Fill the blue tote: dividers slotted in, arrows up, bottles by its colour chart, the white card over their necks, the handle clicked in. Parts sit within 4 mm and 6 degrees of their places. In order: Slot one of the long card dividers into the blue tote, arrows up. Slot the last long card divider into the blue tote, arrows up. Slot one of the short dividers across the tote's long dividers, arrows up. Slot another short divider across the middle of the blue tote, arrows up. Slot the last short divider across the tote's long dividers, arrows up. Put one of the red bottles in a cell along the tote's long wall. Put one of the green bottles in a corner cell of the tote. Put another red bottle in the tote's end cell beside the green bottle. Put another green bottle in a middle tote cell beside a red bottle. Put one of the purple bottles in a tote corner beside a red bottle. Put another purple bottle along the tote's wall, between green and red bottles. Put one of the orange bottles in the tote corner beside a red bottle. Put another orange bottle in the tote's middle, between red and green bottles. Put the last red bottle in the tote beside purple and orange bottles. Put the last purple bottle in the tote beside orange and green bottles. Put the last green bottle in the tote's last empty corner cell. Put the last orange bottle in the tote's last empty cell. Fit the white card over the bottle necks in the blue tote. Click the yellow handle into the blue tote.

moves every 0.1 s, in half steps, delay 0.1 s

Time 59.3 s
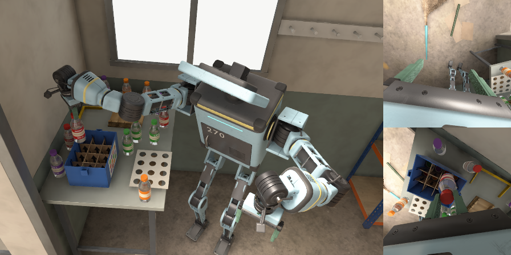C542 R380737524499600499437500578030e452701498 L566725379500600500415500552110e629703408

R500558500
R500554500
R500544500
R502536499
R500542500
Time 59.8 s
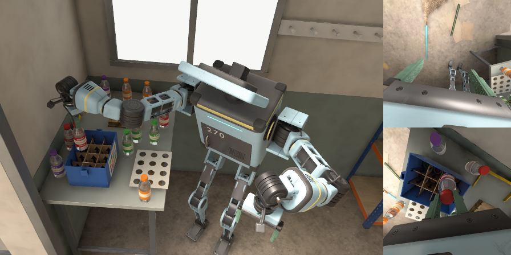C542 R380751523500600499437501578030e452708496 L566726379500600500415500552110e629703408

R500554500
R500566500
R502572499
R503566501
R501554502
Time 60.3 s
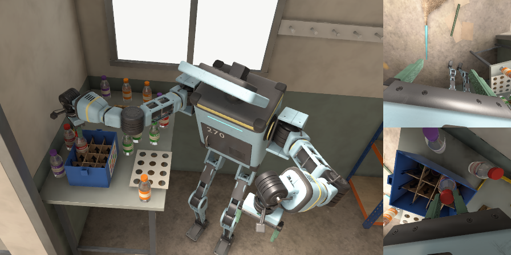C542 R380767523499600499437500578030e452716495 L566726379500600500415500552110e629703408

R500536500
R500520500
R502508499
hold
hold
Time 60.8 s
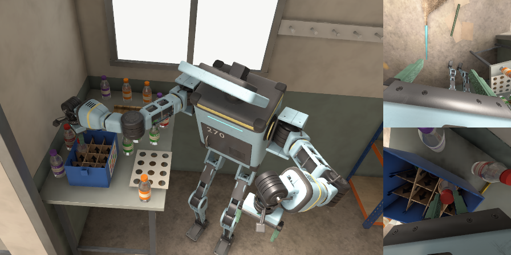C542 R380777523499600499437500578030e452722495 L566725379500600500415500552110e629703408

R500500500
R500502500498500501514
hold
hold
hold
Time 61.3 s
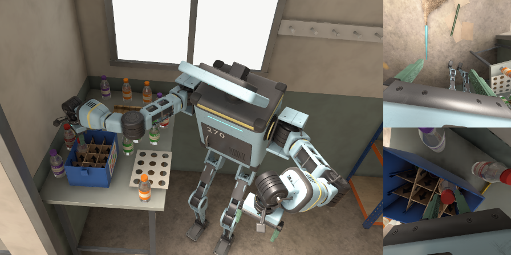C542 R380777523499600498437500578044e452722495 L566726379500600500415500552110e629703408

R500496500
R503474501
R512452505500500500503
R547458519
R584478534502500499504
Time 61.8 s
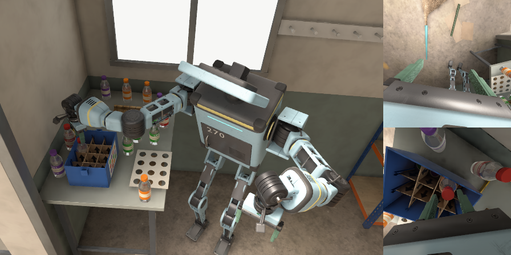C542 R382770524498600498437500578047e455718492 L566725379500600500415500552110e629703408

R606490541
R612494544500500500503
R615496545e554492466
R612498544501500497503e547492474
R609498543e541496479
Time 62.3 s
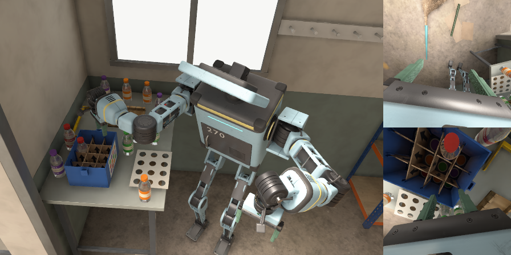C542 R411768536498600498437500578057e470716482 L566725379500600500415500552110e629703408

R601500541e534500483
R582500533
R556500521
R529500512
hold
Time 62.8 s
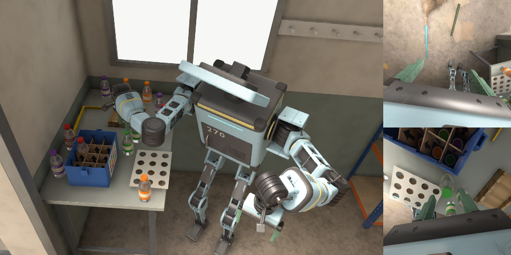C542 R433768544499600499437500578057e476716479 L566726379500600500415500552110e629703408

hold
R500500500
R500504500500500500494
R500522500
R500540500500500500493
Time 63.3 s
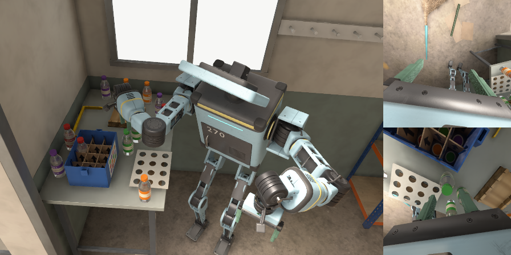C542 R433768544499600499437500578051e476716480 L566726379500600500415500552110e629703408

R500546500
R500542500
R500524500
R500508500500500500492
hold
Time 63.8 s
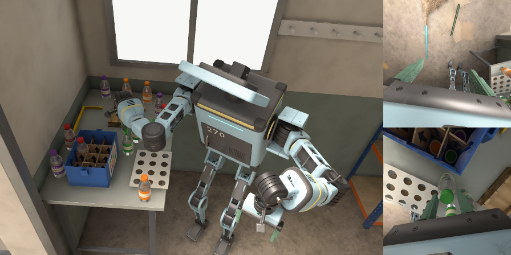C542 R433778544499600499437500578044e476723480 L566726379500600500415500552110e629703408

R500500500500500500492
hold
R500498500500500500492
hold
R500494500500500500492
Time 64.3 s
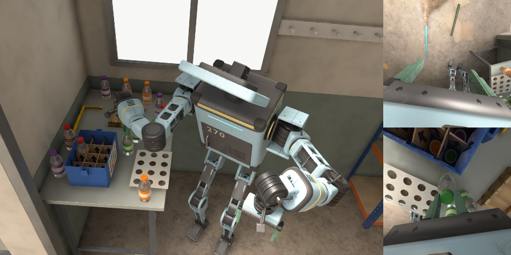C542 R433779544499600499437500578030e476723480 L566726379500600500415500552110e629703408

R500472500
R500444500
R500416500
R500394500
R499384498e504424504
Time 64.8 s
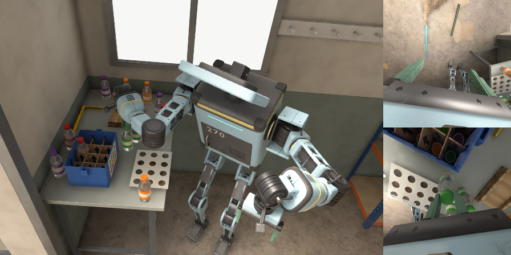C542 R433764544500600499437500578030e476712480 L566725379500600500415500552110e629703408

R496384496e505424509
R483388484e506438508
R466400468e506452508
R443430446e503474505
R426458430e496492504
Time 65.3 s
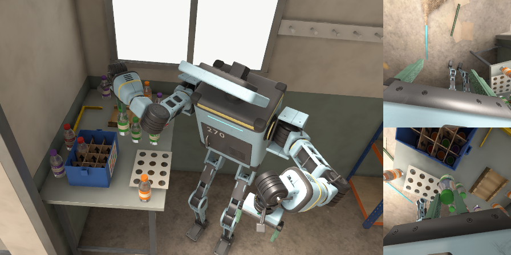C542 R428735539500600499437500578030e477697482 L566725379500600500415500552110e629703408

R418482423e495484507
R415496420e489484510
R413500416e476490514
R413500416e472480521
R414502418e465486524
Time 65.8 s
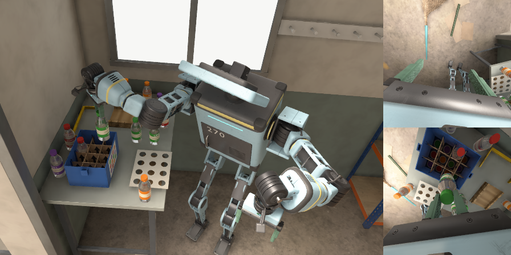C542 R407731520500600500437500578030e474695484 L566726379500600500415500552110e629703408

R414500418e456496529
R420502422e447504533
R424500426
R438502439
R457502459
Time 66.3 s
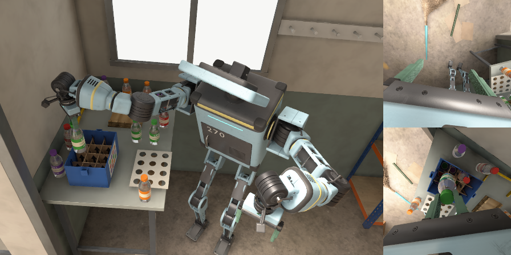C542 R383730497500600500437500578030e458694495 L566725379500600500415500552110e629703408

R478500478
R492500493
R499500498
hold
R500502500
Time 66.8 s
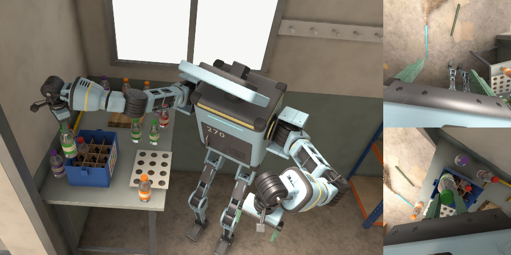C542 R379730493499600499437501578030e455694498 L566726379500600500415500552110e629703408

R500520500
R502542499
R502560499
R500564500
R500560500
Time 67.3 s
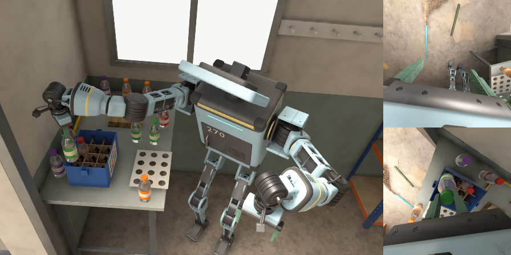C542 R379741492499600498437501578030e456701494 L566726379500600500415500552110e629703408

R500550500
R500540500
R502534499
R502542499
R501556502
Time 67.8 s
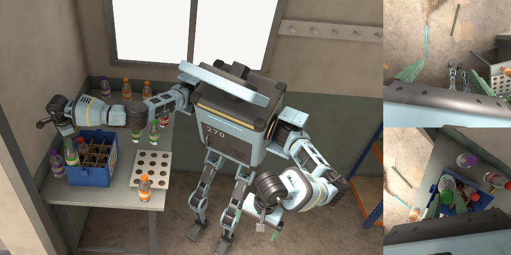C542 R379753492499600498437501578030e457706493 L566725379500600500415500552110e629703408

R501566502
R500570500
R500564500
R500552500
R501536502
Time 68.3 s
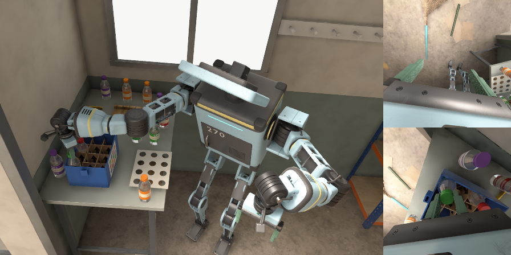C542 R379772492499600498437501578030e457717491 L566726379500600500415500552110e629703408

R503522501
R500508500
hold
hold
hold
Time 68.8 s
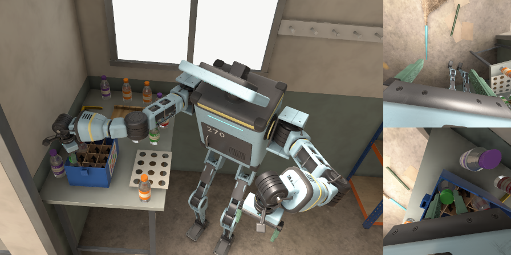C542 R379777492499600499437501578030e457719491 L566725379500600500415500552110e629703408

R500502500500500500514
hold
hold
hold
R500488500
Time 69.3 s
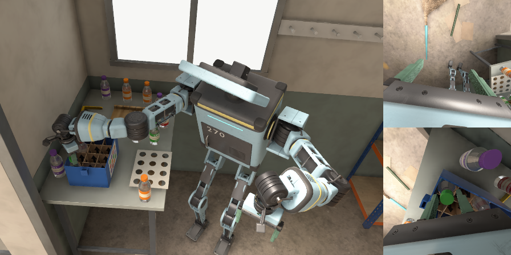C542 R379777492499600499437501578044e457719491 L566726379500600500415500552110e629703408

R498462505500502500500
R489450526499506503504
R472464568496516506500
R458486602494522510507
R451494612495524512500
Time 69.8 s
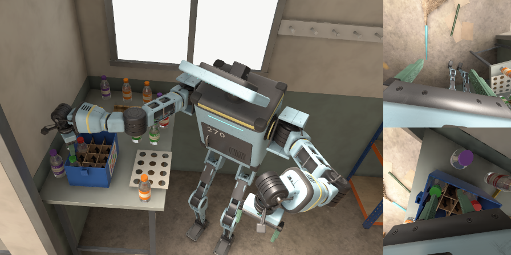C542 R375769502496600497444500583051e455715493 L566726379500600500415500552110e629703408

R450496613495526512503
R450496615495526512500
R454496613495526512503
R455496610496526511500
R459498597496522509500
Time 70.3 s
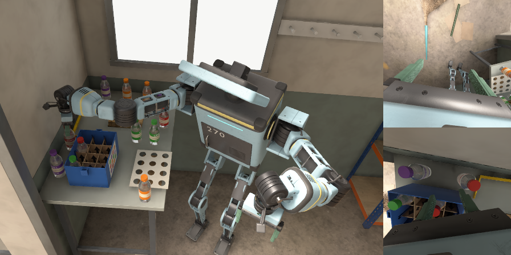C542 R362768534484599494466500594057e443714506 L566726379500600500415500552110e629703408

R469498572497516508500
R481498546498510505500
R491498518
hold
hold
